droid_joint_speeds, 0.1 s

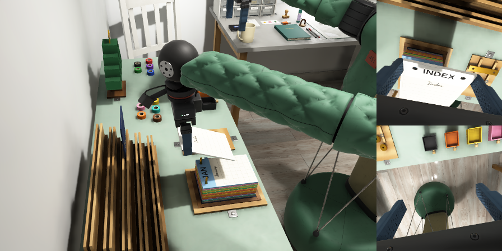R joints 107 52 -78 120 -68 106 -108, 608 -207 314, 0 0 -100, 0 -100 0, 110. L joints 104 35 -98 86 -76 92 -134, 867 161 170, -6 0 -100, -8 -100 0, 104. Torso joints 525. Camera 1006 752 684, -19 -76 -62, -97 24 1

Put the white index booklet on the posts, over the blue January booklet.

[0.00, 0.00, 0.00, 0.00, 0.00, 0.00, 0.00, 0.00, -0.12, 0.06, -0.05, -0.05, 0.34, 0.40, -0.07, 0.09, 0.001]
